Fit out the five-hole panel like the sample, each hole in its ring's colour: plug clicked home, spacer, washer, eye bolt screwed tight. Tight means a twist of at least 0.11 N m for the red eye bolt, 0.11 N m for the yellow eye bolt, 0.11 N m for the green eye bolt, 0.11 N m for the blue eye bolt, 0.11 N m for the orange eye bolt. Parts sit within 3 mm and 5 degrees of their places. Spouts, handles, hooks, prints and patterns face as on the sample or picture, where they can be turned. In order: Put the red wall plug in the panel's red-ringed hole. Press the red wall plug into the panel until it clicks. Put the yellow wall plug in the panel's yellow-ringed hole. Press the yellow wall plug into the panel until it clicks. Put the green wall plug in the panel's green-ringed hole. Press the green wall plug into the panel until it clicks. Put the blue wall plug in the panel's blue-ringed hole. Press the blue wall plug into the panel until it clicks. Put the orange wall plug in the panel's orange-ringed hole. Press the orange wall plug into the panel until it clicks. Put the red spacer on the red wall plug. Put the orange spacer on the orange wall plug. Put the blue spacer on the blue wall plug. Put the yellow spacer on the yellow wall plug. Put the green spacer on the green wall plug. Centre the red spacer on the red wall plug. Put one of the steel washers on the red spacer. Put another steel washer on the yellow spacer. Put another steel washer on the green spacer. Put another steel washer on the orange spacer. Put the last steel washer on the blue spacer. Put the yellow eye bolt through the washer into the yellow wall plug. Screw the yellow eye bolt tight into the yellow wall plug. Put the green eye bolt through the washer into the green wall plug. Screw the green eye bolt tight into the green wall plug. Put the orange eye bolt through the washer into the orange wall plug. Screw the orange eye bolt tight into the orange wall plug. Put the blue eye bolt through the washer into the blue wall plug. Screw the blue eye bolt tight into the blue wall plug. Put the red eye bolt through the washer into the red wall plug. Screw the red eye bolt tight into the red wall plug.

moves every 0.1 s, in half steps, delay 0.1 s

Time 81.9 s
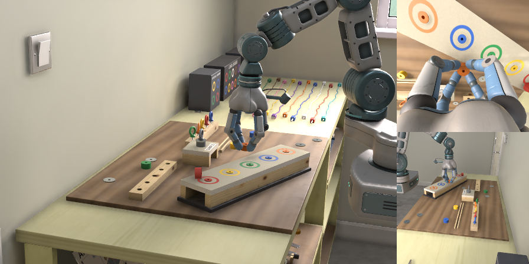C517 R540631670498600500414498449021t500480657i522500657m500520657r482500657e605528677

R597498543
R586504538
R569512530
R541520518
R519522509
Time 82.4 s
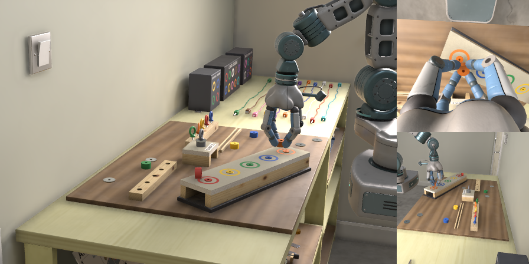C517 R562632679498600500414499449021t500480657i522500657m500520657r482500657e623526680

R503518503
R501510502
R500504500i487500494m501487494r513500494
hold
hold
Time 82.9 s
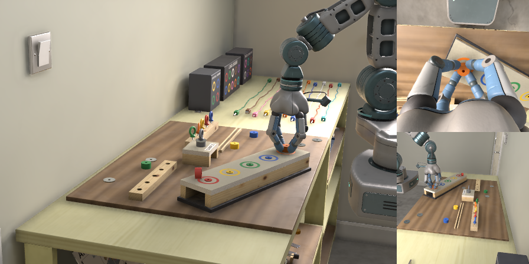C517 R564635680499600500414499449021t500480657i522500657m500520657r482500657e622526680

hold
R499502498
R498502496
Rt500506498i490500496m501490496r510500496
Rt500502500i497500499m500497499r503500499
Rt500499500i501500500m500501500r499500500
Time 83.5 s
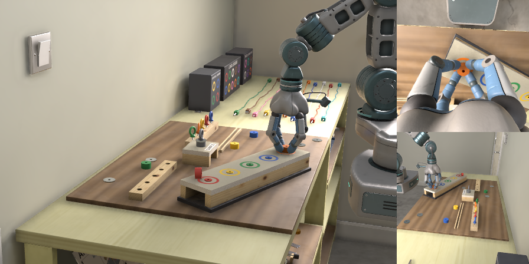C517 R564636679499600500414499449022t500480657i522500657m500521657r481500658e621526680

Rt500497500i503500500m500503500r497500500
Rt500495499i505500499m500505499r495500499
Rt500490500i510500500m500509500r488500500
Rt500492500i507500500r490500500
Rt500495501i503500501r493500500
hold
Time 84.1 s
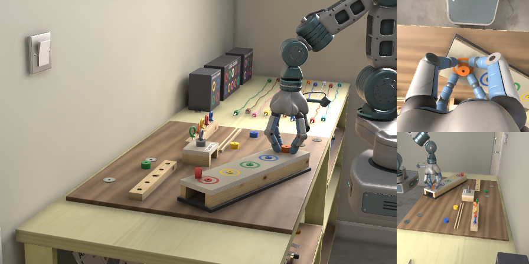C517 R563636679499600500414499449042t500469657i531500657m500530657r470500658e621526680

hold
R502494499
R501484502
R497472512
R494468529
R488476556
